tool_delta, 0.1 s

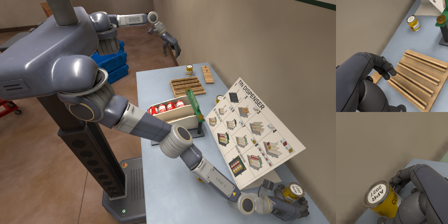R 438 683 229, 70 38 60, 65 0 -76, 52, tips 15 10 125, 24 75 126, 7 79 125, -10 40 66, -22 39 59. L -4 479 1032, 0 100 0, -94 0 34, 56, tips 15 -11 124, 24 -82 125, 6 -83 126, -10 -40 66, -22 -39 59. Base. Camera 720, -4 69 72, 100 5 0

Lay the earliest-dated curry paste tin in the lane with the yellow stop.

R500500500500500500482t501519498i499494498m499490498r500500498l501500498 L500500500500500500501t500502500i500498500m500498500r500499500l500500500 B500500500
